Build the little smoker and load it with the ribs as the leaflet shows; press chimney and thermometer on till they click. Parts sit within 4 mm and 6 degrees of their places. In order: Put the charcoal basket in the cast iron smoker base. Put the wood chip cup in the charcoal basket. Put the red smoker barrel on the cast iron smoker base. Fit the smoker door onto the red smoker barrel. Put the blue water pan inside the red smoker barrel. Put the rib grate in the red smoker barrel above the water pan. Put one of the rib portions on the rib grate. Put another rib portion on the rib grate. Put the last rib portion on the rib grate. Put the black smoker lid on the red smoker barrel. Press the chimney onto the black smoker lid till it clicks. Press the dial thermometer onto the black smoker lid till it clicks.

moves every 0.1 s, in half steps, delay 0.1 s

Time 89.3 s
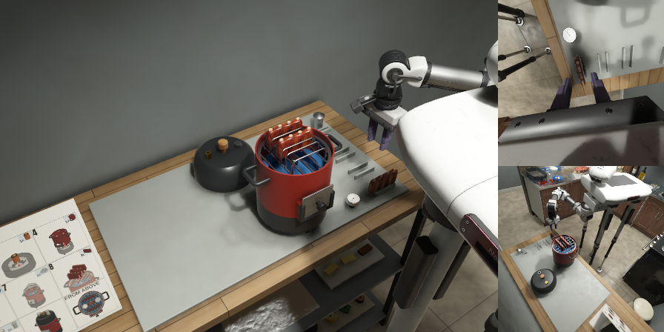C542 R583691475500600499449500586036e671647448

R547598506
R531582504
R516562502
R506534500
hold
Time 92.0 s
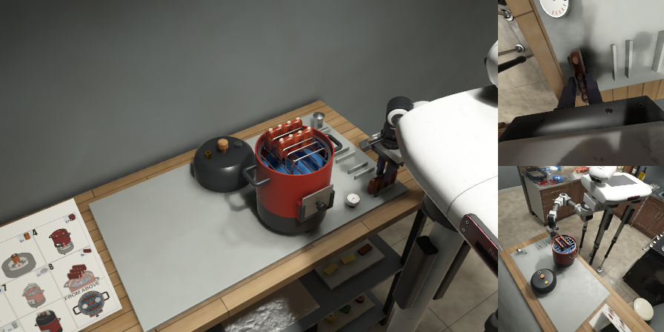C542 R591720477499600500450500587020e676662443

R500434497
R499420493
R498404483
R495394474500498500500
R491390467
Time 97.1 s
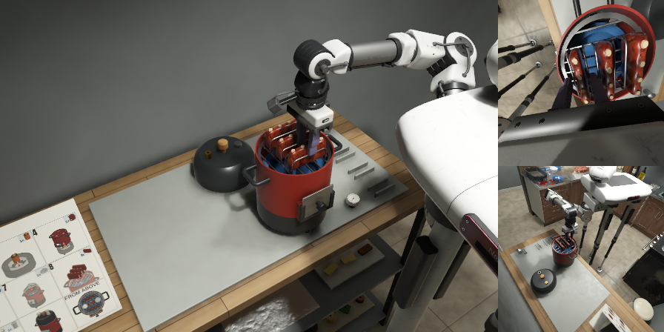C542 R528663444499600499449500586033e612622475

R499460501
R493454504
R481456512499502501500
R459456533497504503500
R439458552497506506506
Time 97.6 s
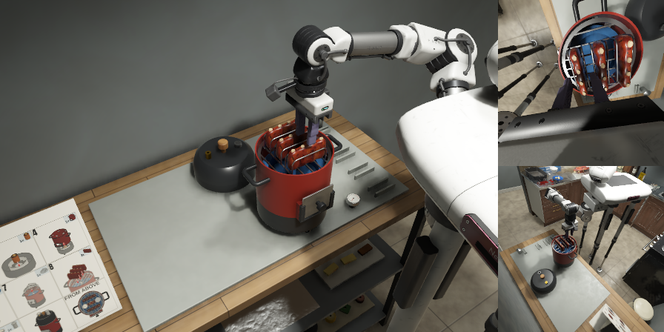C542 R525653446498600499449500586033e609618474

R422472568497508506500
R416490577497510508513
R413508582497510508500
R415522582495510510507
R417534581497510511500
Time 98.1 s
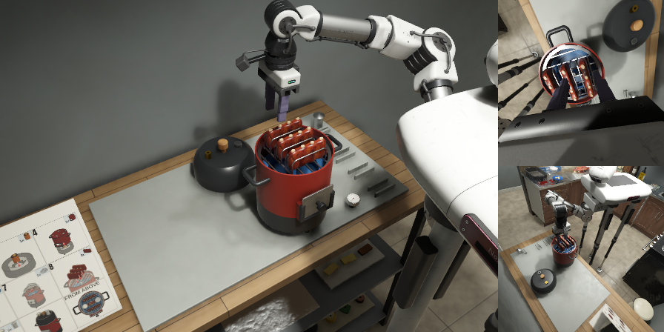C542 R505649464493600495456501590052e594620475

R420544581497512511503
R424554580498512510500
R427562577498512510500
R430572571497510511500
R434578567497510511500
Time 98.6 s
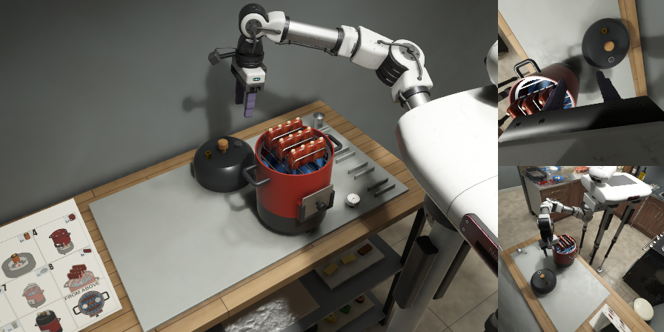C542 R486662483484598493465501594056e581630478

R441586563498510510500
R447592558500510508500
R456600547500508508500
R466600537500506508500
R478588523
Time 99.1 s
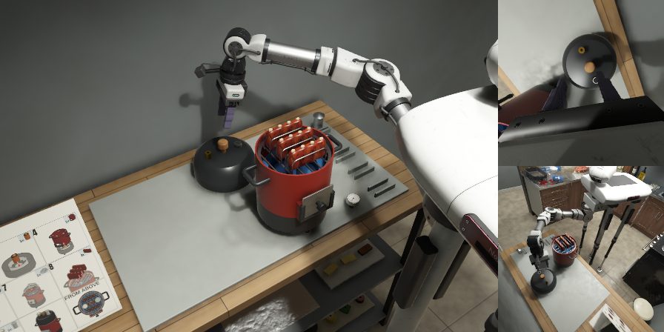C542 R472684497476597492472501596056e573644480

R490566512
R497536503
R500514500
hold
hold
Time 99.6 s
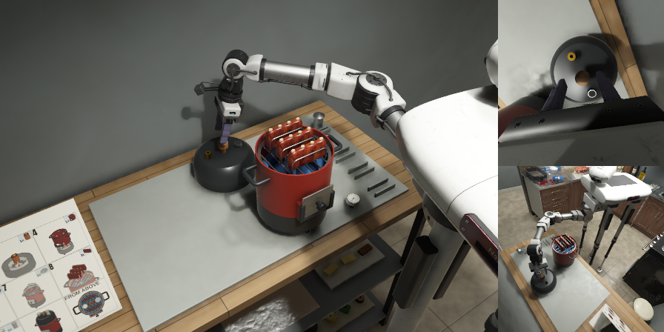C542 R470696500475596493473500596056e573649480

R500522500
R503544500500498500500
R503556500
R501548501
R500530500
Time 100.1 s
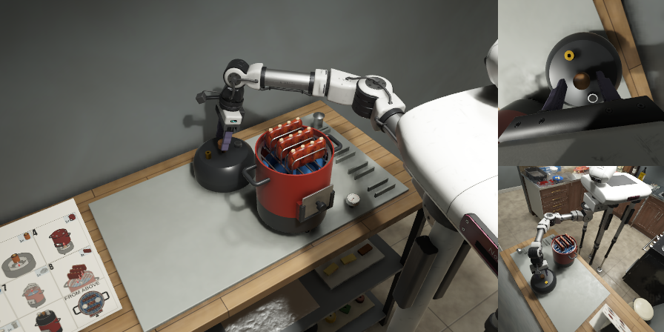C542 R471705500475596492472500596056e573653481

hold
hold
R500500500500500500466
hold
hold
hold
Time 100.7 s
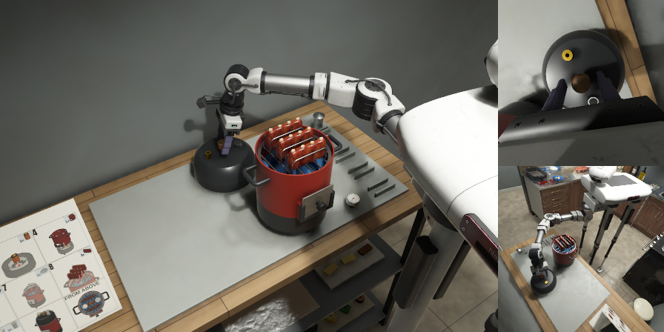C542 R471706500475596492472500596054e573654481

hold
hold
hold
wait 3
R500478500
R500452500
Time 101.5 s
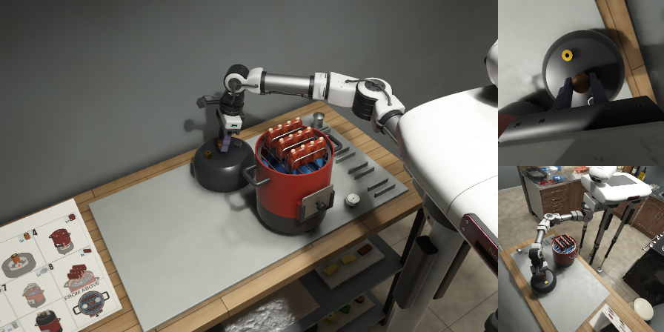C542 R471706500475596492472500596031e573654481

R501418501
R504394502
R507382504
R510382505
R514386506501502501500
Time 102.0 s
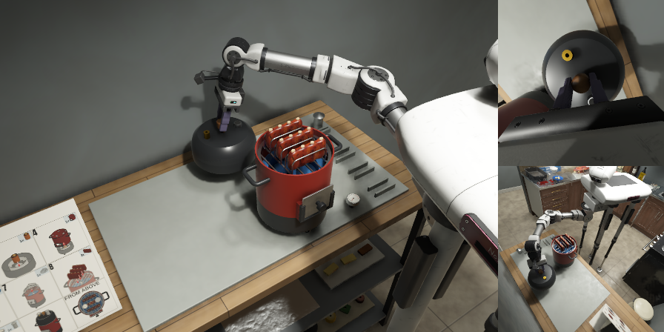C542 R472684500475597492472501596031e572645479

R517384503
R521384502
R528386498
R534390495
R540392490
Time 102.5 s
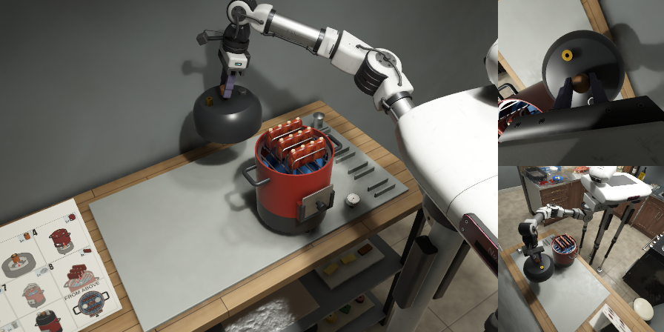C542 R477656501475596493473500596031e572631475

R544396480
R552402470
R559410461501502501500
R564420451
R568432438
